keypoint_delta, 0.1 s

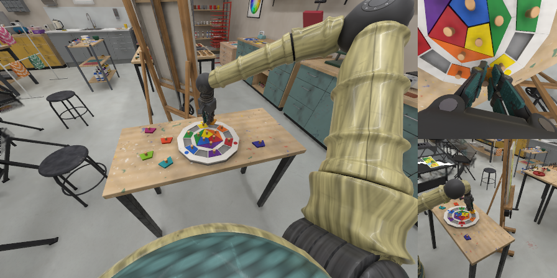R -3 461 655, 5 97 22, -74 -11 66, 13. Base. Head -21 43. Camera 1350, 0 68 73, 100 0 0

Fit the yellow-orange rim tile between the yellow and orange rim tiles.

R513511513494497515514499498 B500500500 E501500
